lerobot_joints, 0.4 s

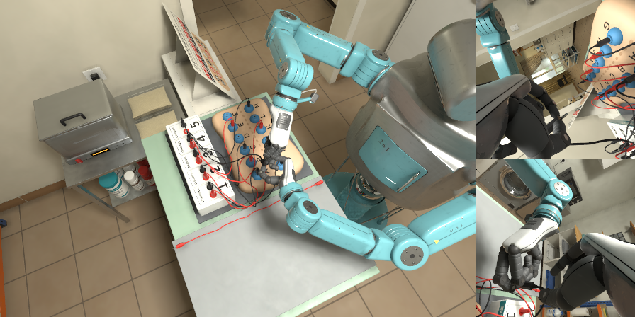R joints 117 60 -83 119 84 -65 7, 497 -199 1176, 35 -13 -93, 61 78 12, 14, tips 15 26 124, 15 68 125, 7 43 74. L joints 76 -3 -55 63 113 -62 -135, 508 -203 1104, 37 -86 -35, 92 40 -3, 1, tips 19 -34 107, 20 -56 108, 7 -45 63. Torso joints 303. Base. Camera 757 87 1896, -22 -39 -89, -83 56 -3
{"right_j1.pos": 117.1, "right_j2.pos": 59.9, "right_j3.pos": -82.9, "right_j4.pos": 119.1, "right_j5.pos": 84.2, "right_j6.pos": -65.5, "right_j7.pos": 7.0, "right_grip.pos": 15, "right_thumb_x.pos": 15.1, "right_thumb_y.pos": 26.5, "right_thumb_z.pos": 124.5, "right_index_x.pos": 15.3, "right_index_y.pos": 67.7, "right_index_z.pos": 125.2, "right_middle_x.pos": 6.5, "right_middle_y.pos": 43.3, "right_middle_z.pos": 74.1, "left_j1.pos": 76.4, "left_j2.pos": -2.9, "left_j3.pos": -54.8, "left_j4.pos": 62.8, "left_j5.pos": 113.1, "left_j6.pos": -62.4, "left_j7.pos": -134.5, "left_grip.pos": 1, "left_thumb_x.pos": 19.1, "left_thumb_y.pos": -34.2, "left_thumb_z.pos": 106.5, "left_index_x.pos": 20.1, "left_index_y.pos": -55.8, "left_index_z.pos": 107.7, "left_middle_x.pos": 6.6, "left_middle_y.pos": -44.6, "left_middle_z.pos": 62.9, "t1.pos": 302.5, "forward.pos": 0.0, "left.pos": 0.0, "turn_left.pos": 0.0}

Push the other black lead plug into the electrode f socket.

{"right_j1.pos": 116.2, "right_j2.pos": 59.7, "right_j3.pos": -83.4, "right_j4.pos": 119.1, "right_j5.pos": 83.4, "right_j6.pos": -65.0, "right_j7.pos": 7.1, "right_grip.pos": 15, "right_thumb_x.pos": 15.1, "right_thumb_y.pos": 25.7, "right_thumb_z.pos": 124.5, "right_index_x.pos": 15.2, "right_index_y.pos": 67.3, "right_index_z.pos": 125.2, "right_middle_x.pos": 6.5, "right_middle_y.pos": 43.4, "right_middle_z.pos": 74.3, "left_j1.pos": 76.4, "left_j2.pos": -3.0, "left_j3.pos": -54.8, "left_j4.pos": 62.7, "left_j5.pos": 113.2, "left_j6.pos": -62.5, "left_j7.pos": -134.6, "left_grip.pos": 0, "left_thumb_x.pos": 20.7, "left_thumb_y.pos": -47.2, "left_thumb_z.pos": 98.7, "left_index_x.pos": 21.1, "left_index_y.pos": -43.7, "left_index_z.pos": 99.2, "left_middle_x.pos": 6.6, "left_middle_y.pos": -44.6, "left_middle_z.pos": 62.8, "t1.pos": 302.6, "forward.pos": 0.0, "left.pos": 0.0, "turn_left.pos": 0.0}
